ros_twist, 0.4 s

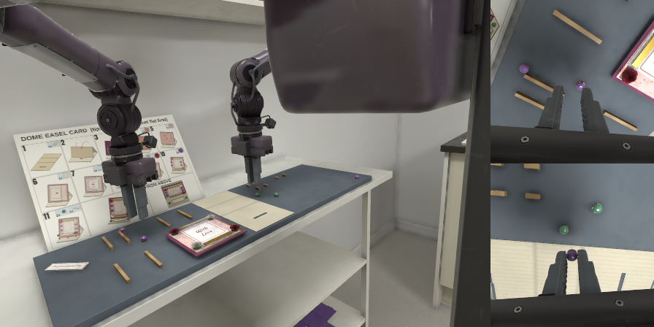R 469 -137 979, 0 0 -100, -99 -17 0, 12. L 503 185 979, -1 0 -100, -90 -44 1, 21. Base. Camera -128 386 1221, 75 -62 -24, -65 -75 -8

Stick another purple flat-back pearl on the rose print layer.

right_twist: {linear: {x: -0.084, y: 0.259, z: 0.001}, angular: {x: -0.01, y: -0.01, z: -0.16}}
right_gripper: {position: 0.009}
left_twist: {linear: {x: 0.155, y: 0.049, z: 0.000}, angular: {x: 0.00, y: -0.02, z: 0.45}}
left_gripper: {position: 0.021}
cmd_vel: {linear: {x: 0.000, y: 0.000}, angular: {z: 0.000}}
